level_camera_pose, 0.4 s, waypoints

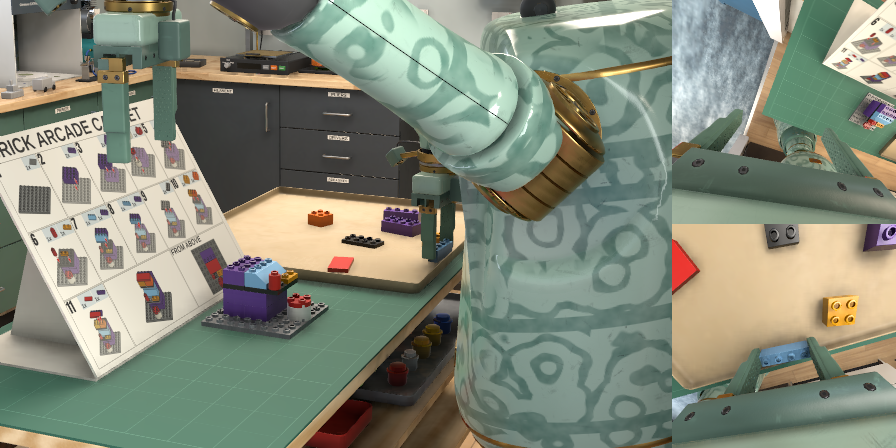R 165 472 1689, 1 100 -1, 46 0 89, 62. L -183 193 1063, 0 100 0, 20 0 98, 110. Base. Camera 499, 0 25 97, 100 -1 0
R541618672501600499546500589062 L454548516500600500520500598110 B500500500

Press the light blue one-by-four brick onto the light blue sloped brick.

R541611672501600499546500589052
